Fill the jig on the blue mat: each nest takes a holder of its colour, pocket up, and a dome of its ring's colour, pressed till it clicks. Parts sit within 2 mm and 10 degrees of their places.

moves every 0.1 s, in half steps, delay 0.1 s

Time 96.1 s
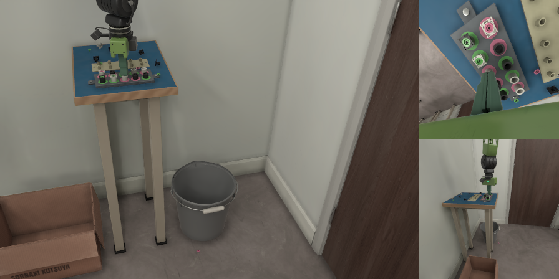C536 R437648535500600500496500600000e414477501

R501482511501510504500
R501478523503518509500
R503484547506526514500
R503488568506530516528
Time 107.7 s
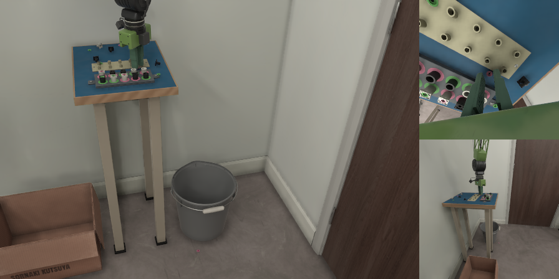C536 R444652560500600500547500588019e412490509

R500508500
hold
R500502500500500500491
hold
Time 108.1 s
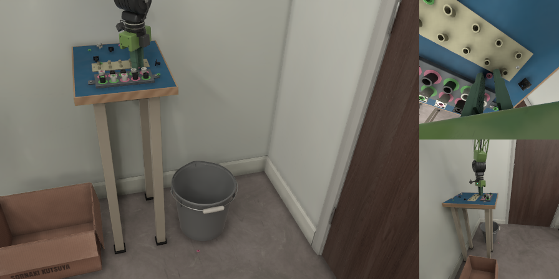C536 R444653560500600500547500588019e412491510

hold
hold
R500500500
R500490500500500500497
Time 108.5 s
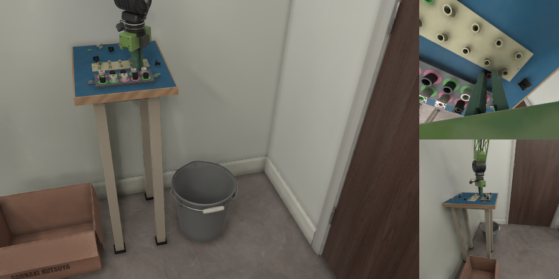C536 R444653560500600500547500588012e412491510

R499478498500498500500
R500458485500494500500
R503446470500488500500
R505450441500480500500
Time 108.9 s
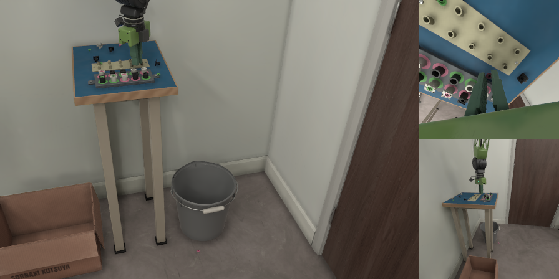C536 R444647558500600500544500590012e411486508

R508466417500478500500
R509488415500478500500
R506504431498480499500
R502516457498484501500
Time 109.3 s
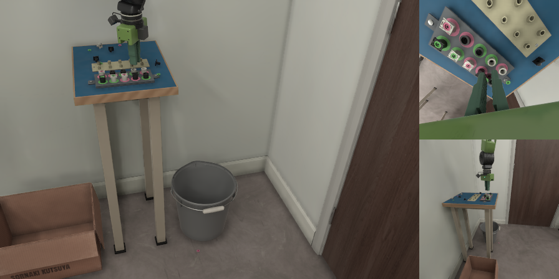C536 R445641543500600501531499595012e415475500

R502516480499490502500
R500512494
R501508498
R500504500
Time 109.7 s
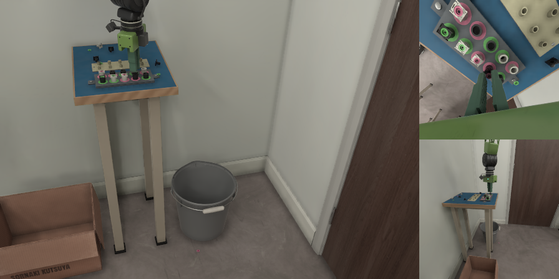C536 R445644537500600500523500597012e417476498

R500502500
hold
R500502500
hold
hold
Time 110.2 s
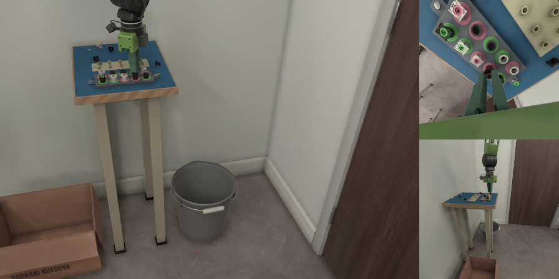C536 R445645537500600500523500597012e417476499

hold
R500504500
R500510500
R500512500
R500510500
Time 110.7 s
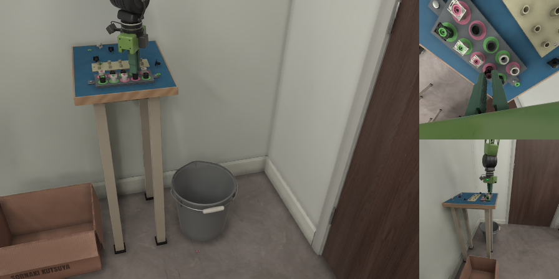C536 R445646537500600500523500597012e418477499

hold
R500502500
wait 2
R502502501
R501502502
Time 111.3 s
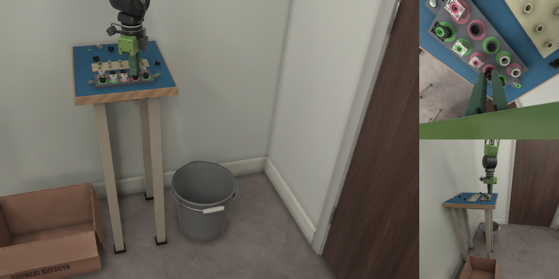C536 R445647537500600500523500597012e418478499

hold
hold
hold
hold
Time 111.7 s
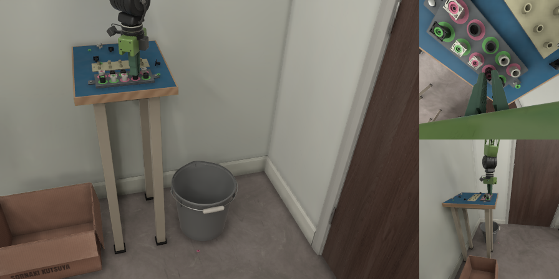C536 R446647538500600500523500597012e418478499

R500502500
R500502500501498498505
hold
hold
